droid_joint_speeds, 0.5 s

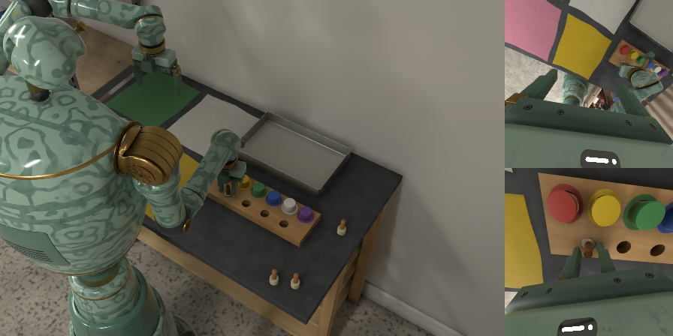R joints 8 -4 6 94 133 123 126, 378 -250 53, -1 0 -100, 10 -100 0, 30. L joints 109 4 -103 88 -100 95 -129, 410 -39 389, 0 0 -100, 0 -100 0, 110. Torso joints 492. Base. Camera -640 -722 1413, 62 24 -75, 36 -93 0

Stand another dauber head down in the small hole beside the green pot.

[0.01, 0.08, -0.08, 0.18, -0.12, 0.32, -0.13, 0.73, 0.00, 0.00, 0.00, 0.00, 0.00, 0.00, 0.00, 0.00, 0.000, 0.000, 0.000, 0.000]
